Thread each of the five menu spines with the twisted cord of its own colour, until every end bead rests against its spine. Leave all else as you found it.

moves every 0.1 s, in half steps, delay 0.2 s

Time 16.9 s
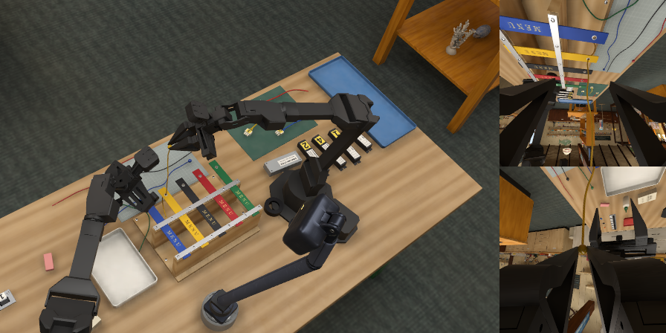C554 R496806476419557484524507403011 L486835459544581539434500575066

hold
hold
hold
hold
hold
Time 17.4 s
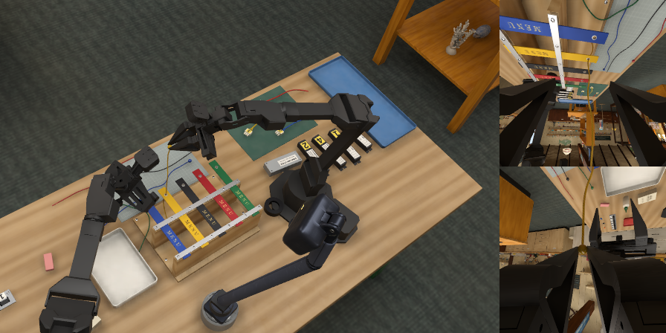C554 R496806476419557484524507403011 L486835459544581539434500575066

hold
hold
hold
hold
hold
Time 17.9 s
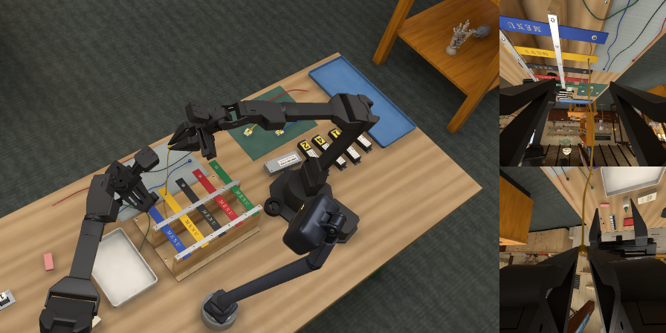C554 R497806476419557484524507403011 L486835459544581539434500575066

hold
hold
hold
hold
hold
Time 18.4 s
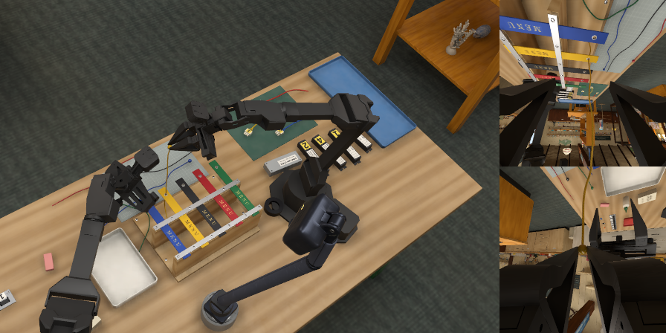C554 R497806476419557484524507403011 L486835459544581539434500575066

R498496505498500501500
R494504517499504498500
R486518536498510497500
R480530555500514496500
R476538559501516493500
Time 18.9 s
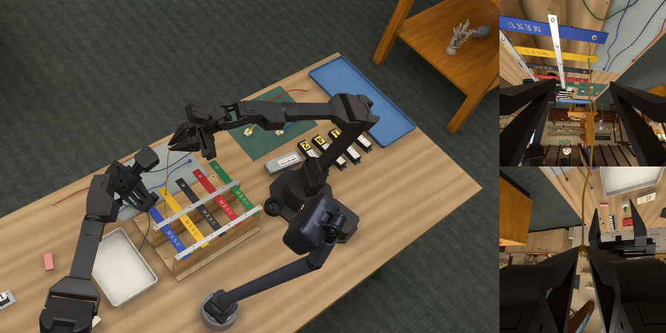C554 R496806476419557484524507403011 L486835459544581539434500575066

R478542554501514493500
R482546533502508492500
R487550514502504492500
R491554500501500490500
R493556495501500490500
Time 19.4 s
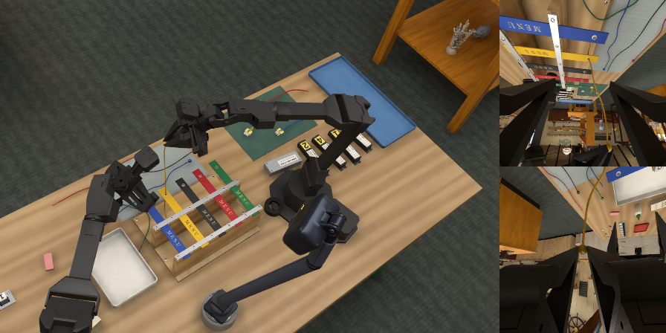C554 R493815485422562491516506402011 L486835459544581539434500575066

R498556488502498492500
R501554481501494493500
R505554472501492493500
R506556467501490493500
R509566458502488492500
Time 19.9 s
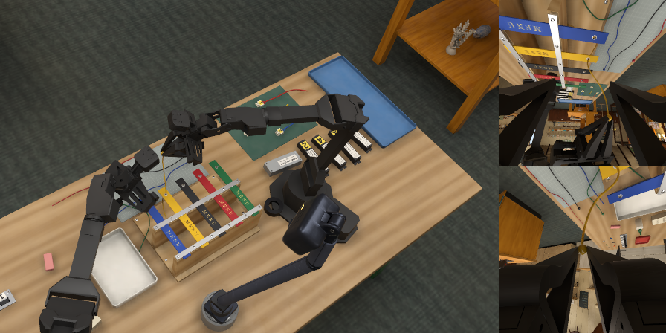C554 R492827484428568492517506402011 L486835459544581539434500575066

R510576453502488492500
R508582454502488495500
R507582459502490495500
R505570472
R504558482500496500500
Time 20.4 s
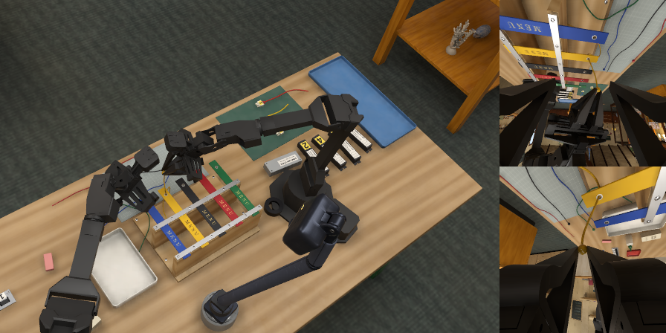C554 R494842478433574488524506403011 L486835459544581539434500575066

R501540490
R501526493
hold
hold
hold
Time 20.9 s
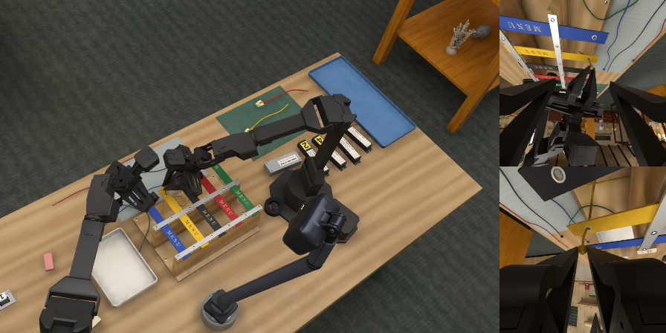C554 R495855475435575487526506404011 L486835459544581539434500575066

R497494495
hold
hold
hold
hold
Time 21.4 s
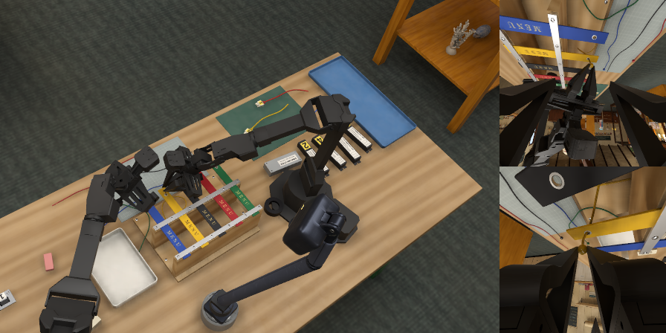C554 R495856475435575487526506404011 L486835459544581539434500575066

hold
hold
hold
hold
hold
